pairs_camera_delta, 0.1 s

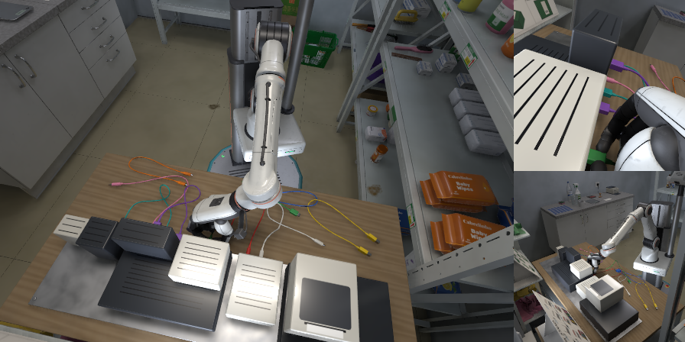R -146 221 786, -11 79 61, -95 -25 16, 2, tips 23 50 154, 26 82 157, 9 64 89, -14 61 79, -31 60 72. Base. Camera 810, 5 -57 -82

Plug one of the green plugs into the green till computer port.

position x=-1 y=+5 z=-2 rotation rx=+0.4 ry=-0.7 rz=+0.4 grip=-2 thumb thumb_x=+7 thumb_y=+27 thumb_z=-15 index index_x=+6 index_y=-26 index_z=-16 middle middle_x=+0 middle_y=+0 middle_z=+0 ring ring_x=+0 ring_y=+0 ring_z=+0 little little_x=+0 little_y=+0 little_z=-1 | base forward=+0 left=+0 turn_left=+0.0
